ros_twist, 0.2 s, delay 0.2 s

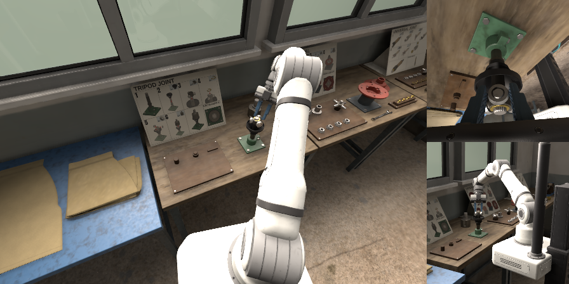R 603 -198 986, -37 39 -84, -73 -69 1, 31. Camera 0 136 1575, 63 -12 -76, -19 -98 0

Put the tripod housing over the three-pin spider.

twist: {linear: {x: 0.000, y: 0.000, z: 0.000}, angular: {x: 0.00, y: 0.00, z: 0.00}}
gripper: {position: 0.041}
